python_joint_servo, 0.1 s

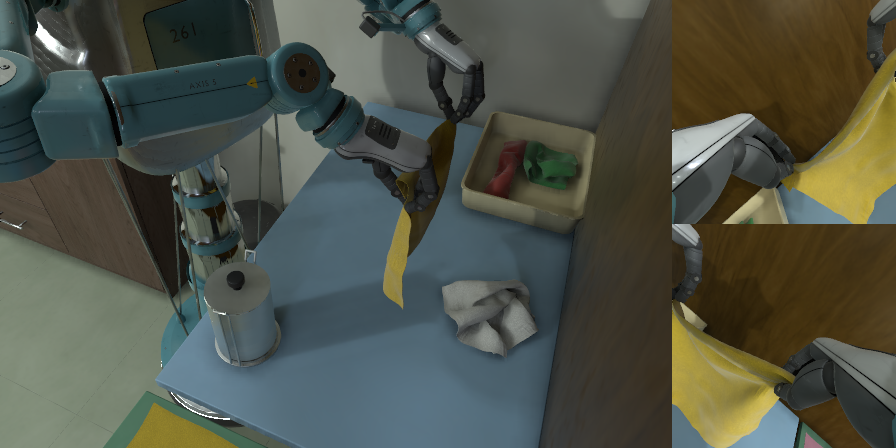R joints 87 32 -93 101 47 -51 65, 539 -40 1132, 11 19 -98, 92 36 17, 0, tips 15 48 121, 22 55 125, 4 53 124. L joints 40 36 -40 126 20 -93 60, 484 174 1133, 20 -11 -97, -97 -14 -18, 0, tips 12 -44 122, 20 -53 124, 4 -54 124. Torso joints 457. Base. Camera 791 -495 1582, -45 55 -70, 77 63 0
right.servo_j([1.510, 0.565, -1.621, 1.765, 0.824, -0.893, 1.130])
right.gripper.move(0.000)
right.move_thumb(0.015, 0.048, 0.121)
right.move_index(0.022, 0.055, 0.125)
right.move_middle(0.004, 0.053, 0.124)
left.servo_j([0.701, 0.629, -0.693, 2.194, 0.345, -1.624, 1.055])
left.gripper.move(0.000)
left.move_thumb(0.012, -0.044, 0.122)
left.move_index(0.020, -0.053, 0.124)
left.move_middle(0.004, -0.054, 0.124)
torso.move(0.457)
base.move(0.000, 0.000, 0.000)

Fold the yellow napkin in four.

right.move_thumb(0.018, 0.064, 0.113)
right.move_index(0.020, 0.040, 0.118)
right.move_middle(0.005, 0.048, 0.121)
left.move_thumb(0.018, -0.065, 0.112)
left.move_index(0.020, -0.039, 0.117)
left.move_middle(0.004, -0.046, 0.121)
